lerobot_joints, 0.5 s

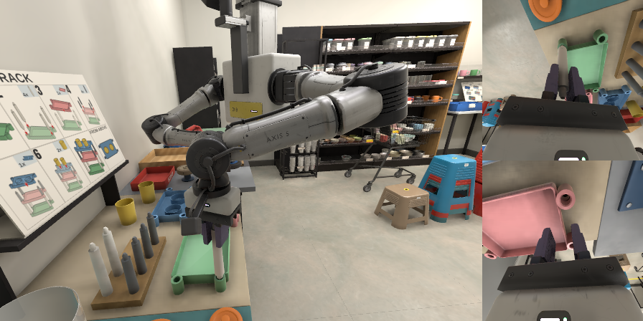R joints 66 8 -101 118 62 -89 149, 282 54 907, 0 0 -100, -59 -80 0, 30. L joints 88 62 -103 96 88 -75 63, 522 395 992, 0 -1 -100, 47 -88 1, 17. Torso joints 402. Base. Camera 711 714 1280, -60 -73 -33, -76 65 -4
{"right_j1.pos": 66.1, "right_j2.pos": 8.1, "right_j3.pos": -101.5, "right_j4.pos": 117.7, "right_j5.pos": 62.4, "right_j6.pos": -88.7, "right_j7.pos": 148.7, "right_grip.pos": 32, "left_j1.pos": 88.2, "left_j2.pos": 61.7, "left_j3.pos": -102.9, "left_j4.pos": 96.0, "left_j5.pos": 87.7, "left_j6.pos": -75.3, "left_j7.pos": 62.8, "left_grip.pos": 18, "t1.pos": 402.2, "forward.pos": 0.0, "left.pos": 0.0, "turn_left.pos": 0.0}

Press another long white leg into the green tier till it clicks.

{"right_j1.pos": 66.1, "right_j2.pos": 8.3, "right_j3.pos": -101.5, "right_j4.pos": 117.9, "right_j5.pos": 62.4, "right_j6.pos": -88.8, "right_j7.pos": 148.8, "right_grip.pos": 32, "left_j1.pos": 85.8, "left_j2.pos": 61.0, "left_j3.pos": -103.2, "left_j4.pos": 95.1, "left_j5.pos": 86.5, "left_j6.pos": -72.9, "left_j7.pos": 62.9, "left_grip.pos": 8, "t1.pos": 401.9, "forward.pos": 0.1, "left.pos": -0.1, "turn_left.pos": 0.0}
